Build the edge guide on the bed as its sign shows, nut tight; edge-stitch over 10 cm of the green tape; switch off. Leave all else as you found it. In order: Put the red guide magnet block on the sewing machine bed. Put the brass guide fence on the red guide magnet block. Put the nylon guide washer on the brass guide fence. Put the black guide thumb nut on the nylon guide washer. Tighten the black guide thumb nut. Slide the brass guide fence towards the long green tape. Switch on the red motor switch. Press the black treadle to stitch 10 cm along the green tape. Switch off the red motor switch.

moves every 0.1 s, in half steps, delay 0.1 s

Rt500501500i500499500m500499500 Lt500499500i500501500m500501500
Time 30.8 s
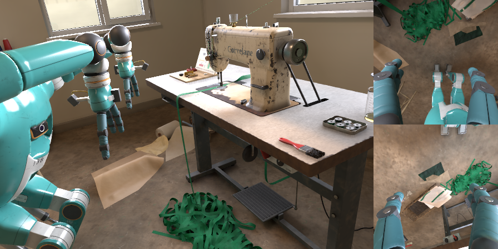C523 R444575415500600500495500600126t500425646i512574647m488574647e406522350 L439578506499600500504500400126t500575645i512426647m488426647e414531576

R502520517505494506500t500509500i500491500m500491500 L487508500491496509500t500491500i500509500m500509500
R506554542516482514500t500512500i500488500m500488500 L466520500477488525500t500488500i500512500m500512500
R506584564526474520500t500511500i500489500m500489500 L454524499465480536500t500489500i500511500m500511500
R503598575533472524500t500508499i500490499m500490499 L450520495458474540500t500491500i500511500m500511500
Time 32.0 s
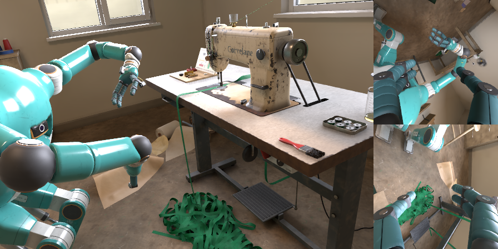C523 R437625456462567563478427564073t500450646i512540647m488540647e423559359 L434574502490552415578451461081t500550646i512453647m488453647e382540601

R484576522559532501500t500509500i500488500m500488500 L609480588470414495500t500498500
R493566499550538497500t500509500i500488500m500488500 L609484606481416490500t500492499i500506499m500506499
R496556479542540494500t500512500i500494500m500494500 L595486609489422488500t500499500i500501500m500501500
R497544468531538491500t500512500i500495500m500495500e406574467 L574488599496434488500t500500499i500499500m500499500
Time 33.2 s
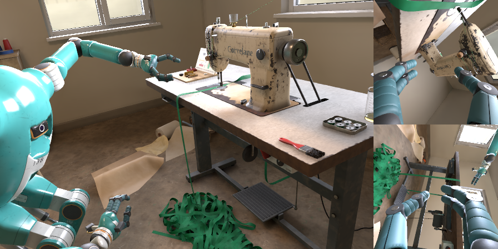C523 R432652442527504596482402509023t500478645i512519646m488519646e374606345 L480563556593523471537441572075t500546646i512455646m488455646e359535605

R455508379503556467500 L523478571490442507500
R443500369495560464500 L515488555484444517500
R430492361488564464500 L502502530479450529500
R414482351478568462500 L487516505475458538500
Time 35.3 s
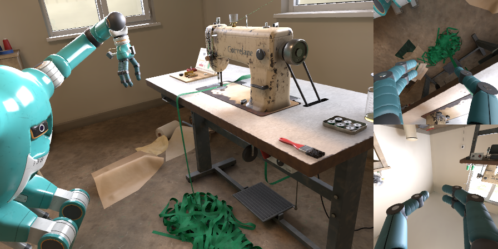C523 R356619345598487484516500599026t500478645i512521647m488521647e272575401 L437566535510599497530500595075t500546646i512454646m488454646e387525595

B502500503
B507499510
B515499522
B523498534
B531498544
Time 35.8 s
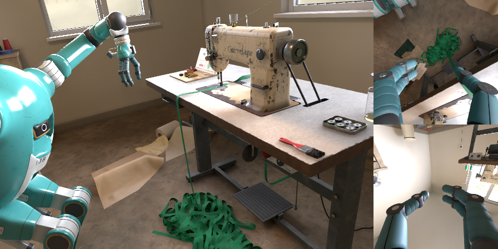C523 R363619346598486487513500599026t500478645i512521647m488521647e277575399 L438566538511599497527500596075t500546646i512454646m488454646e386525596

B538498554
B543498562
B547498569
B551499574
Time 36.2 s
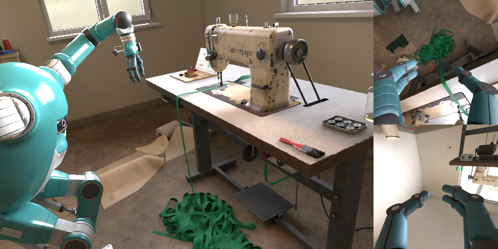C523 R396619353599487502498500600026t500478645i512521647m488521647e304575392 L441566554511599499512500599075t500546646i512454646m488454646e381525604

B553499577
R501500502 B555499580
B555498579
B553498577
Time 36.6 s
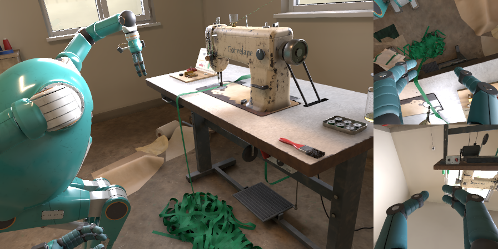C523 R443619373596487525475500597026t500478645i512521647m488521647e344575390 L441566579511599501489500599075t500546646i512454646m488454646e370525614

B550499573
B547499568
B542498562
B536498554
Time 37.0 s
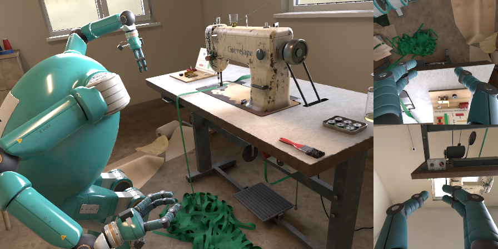C523 R482619402588486545454500589026t500478645i512521647m488521647e382576397 L435566603510599504467500595075t500546646i512454646m488454646e359525621

B530498544
B522499532
B515499521
B507499510
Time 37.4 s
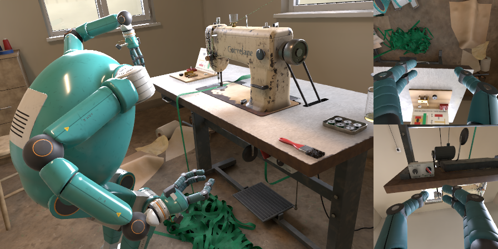C523 R503620424581487557443500582026t500478645i512521647m488521647e404576405 L429566616510599505455500589075t500546646i512454646m488454646e351525624

hold
hold
hold
hold
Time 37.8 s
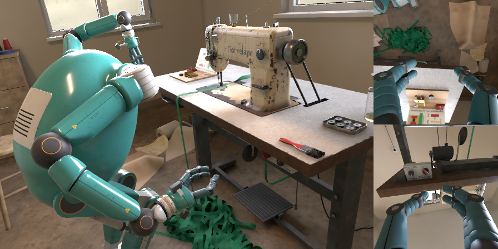C523 R506619427580486558441500581026t500478645i512521647m488521647e407575406 L428566618510599505453500588075t500546646i512454646m488454646e350525624

hold
B502500500
hold
B502499500
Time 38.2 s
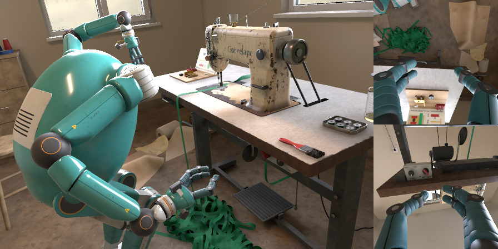C523 R506619427580487558441500581026t500478645i512521647m488521647e407575406 L428566618509599505453500588075t500546646i512454646m488454646e350525624

B502499500
B503499500
B503499500
B503499500
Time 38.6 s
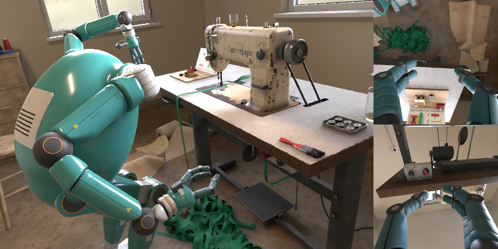C523 R507620427580487558441500581026t500478645i512521647m488521647e408575407 L429566618509599505453500588075t500546646i512454646m488454646e351525625

B503499500
B504499500
B504498500
B504498500
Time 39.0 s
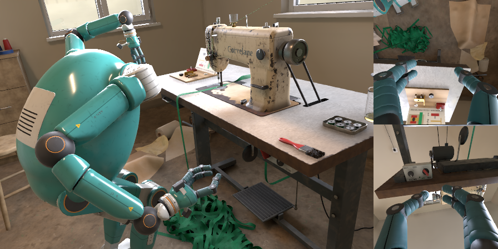C523 R508619428580487558441500581026t500478645i512521647m488521647e409575408 L430566619509599505453500588075t500546646i512454646m488454646e353525626

B504498500
B504499500
B505499500
B505498500
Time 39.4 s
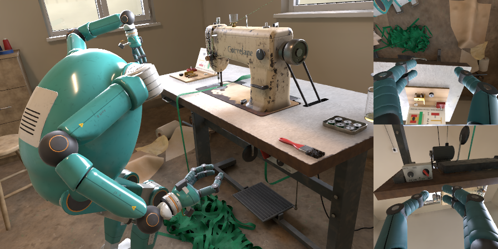C523 R510619429580487558441500581026t500478645i512521647m488521647e411575408 L432566620509599505453500588075t500546646i512454646m488454646e354525626

B505498500
B505498500
B505498500
B505498500
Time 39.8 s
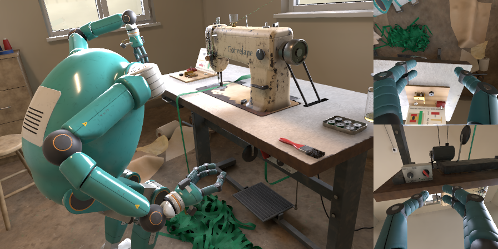C523 R512619430580487558441500581026t500478645i512521647m488521647e413575409 L434566621509599505453500588075t500546646i512454646m488454646e356525627

B505498500
B505498500
B505498500
B505498500
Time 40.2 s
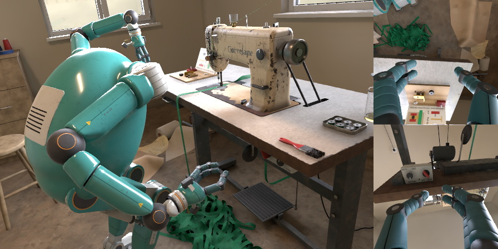C523 R514619431580487558441500581026t500478645i512521647m488521647e415575410 L436566622509599505453500588075t500546646i512454646m488454646e358525628

B505498500
B505498500
B505499500
B505499500
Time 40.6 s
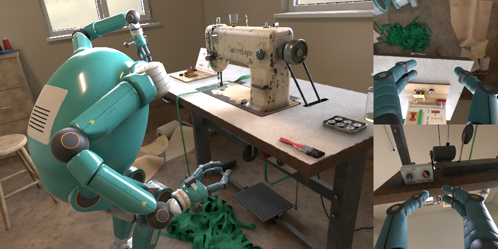C523 R516619432580487558441500581026t500478645i512521647m488521647e417575411 L439566623509599505453500588075t500546646i512454646m488454646e360525629

B505498500
B505498500
B504498500
B504499500
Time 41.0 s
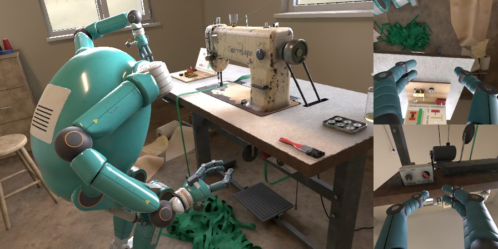C523 R518620433580487558441500581026t500478645i512521647m488521647e419575413 L441566624509599505453500588075t500546646i512454646m488454646e362525631

B504499500
B503499500
B503499500
B503499500
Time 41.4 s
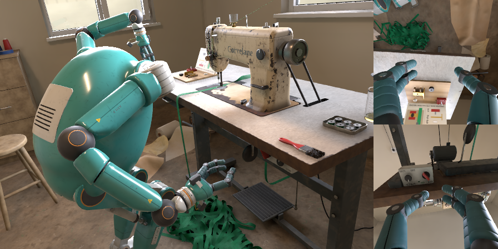C523 R519619434580487558441500581026t500478645i512521647m488521647e421575413 L442566625509599505453500588075t500546646i512454646m488454646e364525631

B503499500
B502499500
B502499500
hold
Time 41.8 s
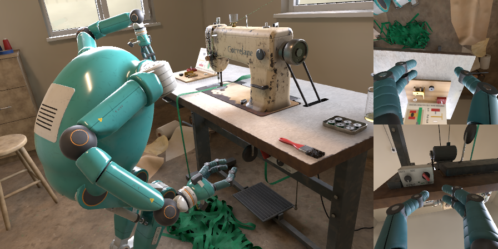C523 R520619435580487558441500581026t500478645i512521647m488521647e422575414 L443566626509599505453500588075t500546646i512454646m488454646e365525632

B501499500
hold
B501500500
hold
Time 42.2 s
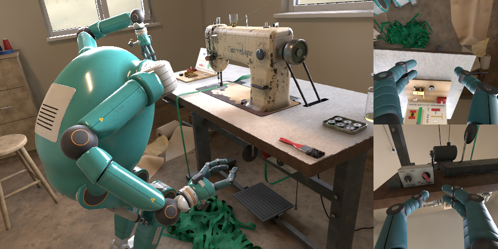C523 R521619435580487558441500581026t500478645i512521647m488521647e422575414 L444566626509599505453500588075t500546646i512454646m488454646e365525632

hold
B501499500
hold
hold
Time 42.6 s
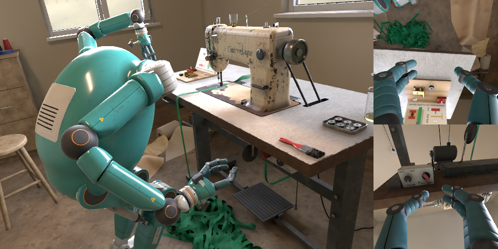C523 R521619435580486558441500581026t500478645i512521647m488521647e422575414 L444566626510599505453500588075t500546646i512454646m488454646e366525632

hold
hold
hold
L514504511t500501500
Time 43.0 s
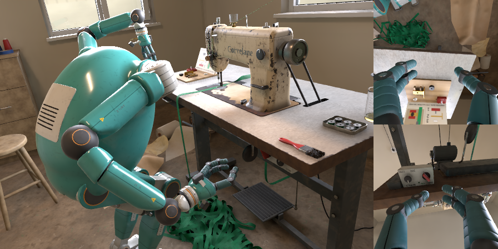C523 R521619435580487558441500581026t500478645i512521647m488521647e423575414 L444566626509599505453500588075t500546646i512454646m488454646e366525632

L530506523498500501500
L553512540497500504500
L572516555497500504500
L584520567497500504500
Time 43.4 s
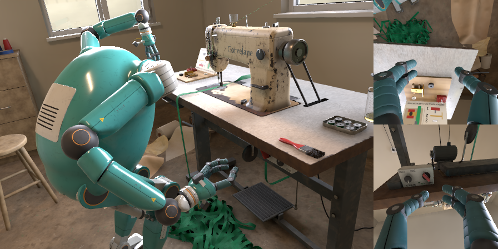C523 R521619435580487558441500581026t500478645i512521647m488521647e423575414 L450567631508600504453500588076t500547646i512454646m488454646e372525634

L588520569497500504500e594500512
L589522571497500504500
L589518571499500503500
L590522573499500503500
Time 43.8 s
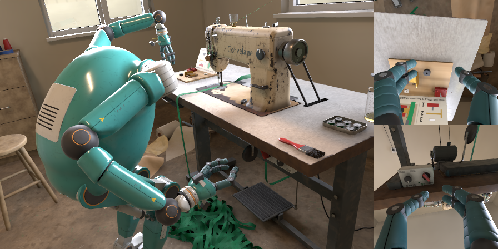C523 R521619435580487558441500581026t500478645i512521647m488521647e423575414 L469572645505600501453502588076t500547646i512454646m488454646e392526637

L590520568499500503500
L578516559499500503500e611514479
L565512552499500503500e601510468
L555510546
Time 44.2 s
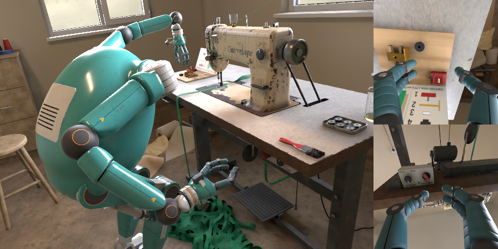C523 R521619435580487558441500581026t500478645i512521647m488521647e423575414 L487576659502600498453503588076t500547646i512454646m488454646e416530635

L545508535501502502500
L531506525
L515504512500500500500
hold
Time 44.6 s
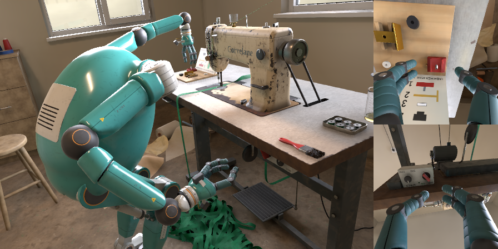C523 R521620435580487558441500581026t500478645i512521647m488521647e423575414 L497578666501600498454503589076t500547646i512454646m488454646e435533626

hold
L504514503t500499500i500502500m500502500
L509530504503498501500t500495500i500505500m500505500
L509542504
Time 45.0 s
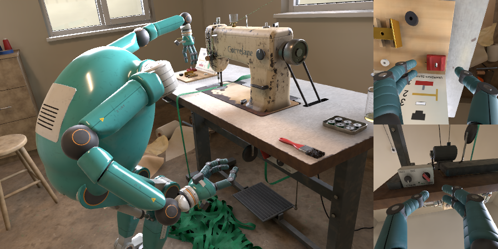C523 R521619435580487558441500581026t500478645i512521647m488521647e423575414 L498579667501600497454503589076t500547646i512455646m488455646e437534625

L506540503t500495500i500505500m500505500
L504534503t500495500i500505500m500505500
L503524501t500495500i500505500m500505500
L500516500t500495500i500505500m500505500
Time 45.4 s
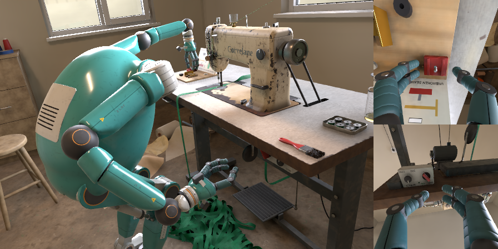C523 R521619435580487558441500581026t500478645i512521647m488521647e423575414 L499587668501600498453502588064t500542646i512460646m488460646e438538626

L500510500t500495500i500505500m500505500
L500504500t500495500i500505500m500505500
Lt500495500i500505500m500505500
Lt500495500i500505500m500505500
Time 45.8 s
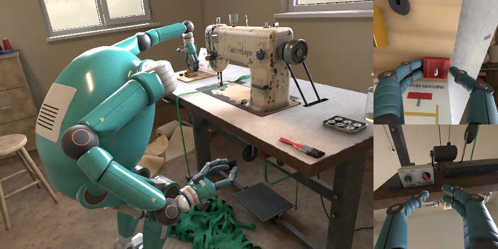C523 R521619435580487558441500581026t500478645i512521647m488521647e423575414 L499590668501600498453502588054t500536646i512465646m488465647e437539626

Lt500495500i500505500m500505500
Lt500500499i500505500m500505500
Lt500499500i500501500m500501500
Lt500489498i500507499m500507499
Lt500479494i500513497m500514497
L498494501t500473491i500519495m500520495
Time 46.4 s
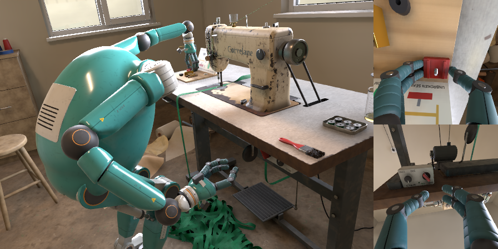C523 R521619435580487558441500581026t500478645i512521647m488521647e423575414 L499590668501600498453502588047t500533646i512468647m488468647e437539626

L500486500i500520495
L501470497i500521494m500522494
L501460488499498498500
L498466470501492497500
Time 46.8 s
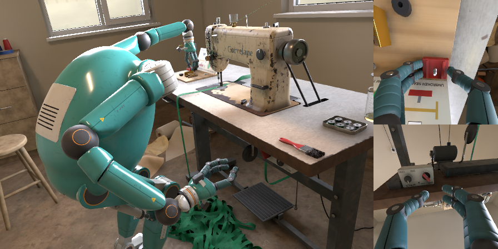C523 R521619435580487558441500581026t500478645i512521647m488521647e423575414 L499587668501600498453502588044t500530645i512469647m488469647e438538626

Re498500501 L493476452500486496500e435470531
L490484438500482496500
L489492418499478494500
L488498403500474491500
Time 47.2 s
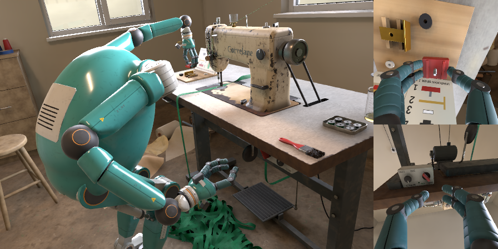C523 R521619435580487558441500581026t500478645i512521647m488521647e423576414 L498581658504600499445503584044t500530645i512469646m488469647e427532631

L485500388499470489500
L484498373499466489500e451478510
L484502362499464489500e465474502
L483506358499462489500e477476499
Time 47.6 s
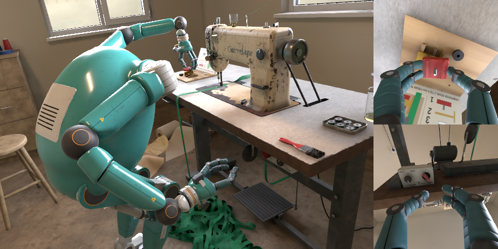C523 R521619435580487558441500581026t500478645i512521647m488521647e423576414 L495581635511599501429507570044t500530645i512469646m488469647e414529635

L483514358497462490500e497482495
L483522363497462490500e513484491
L487526362497462490500e534480482
L494524363497462490500
